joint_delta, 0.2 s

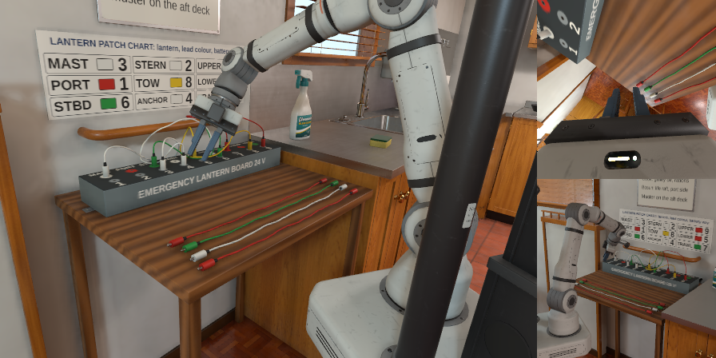R joints -35 14 102 35 61 37, 413 381 166, -20 48 -86, -37 -85 -38, 22. Torso joints 382. Base. Camera -376 521 392, 87 -35 -33, -35 -93 6

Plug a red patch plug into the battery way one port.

R498497543553495544500 B500500500
